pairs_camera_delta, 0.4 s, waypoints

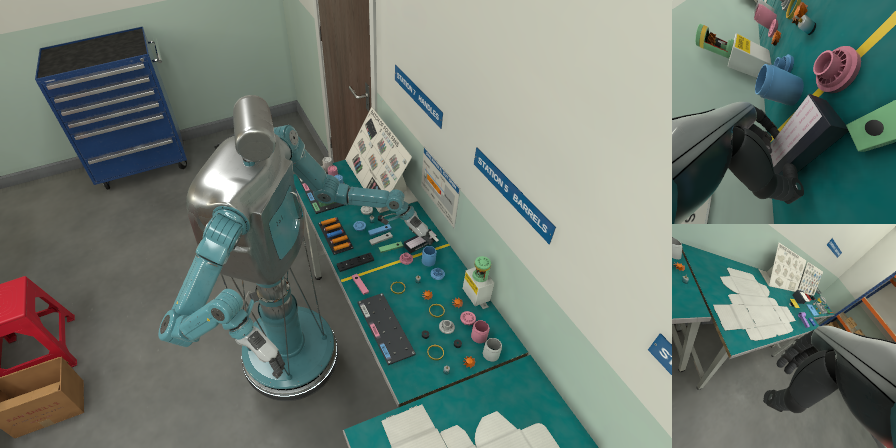R -177 382 1338, 8 70 71, 74 44 -51, 38, tips 15 20 125, 21 73 125, 4 73 125. L 362 61 2038, 36 46 81, -64 -51 57, 27, tips 15 -20 107, 15 -79 109, 6 -45 63. Base. Camera 1536, -7 -70 -71

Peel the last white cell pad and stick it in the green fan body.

R: position x=-1 y=+0 z=+0 grip=+1 thumb thumb_x=+0 thumb_y=-1 thumb_z=+0 | L: position x=+0 y=+0 z=+0 rotation rx=-0.1 ry=+0.0 rz=+0.3 grip=-15 thumb thumb_x=+0 thumb_y=-2 thumb_z=+0 index index_x=+1 index_y=+4 index_z=-1 middle middle_x=+0 middle_y=+0 middle_z=+0 | base forward=+0 left=+0 turn_left=+0.0
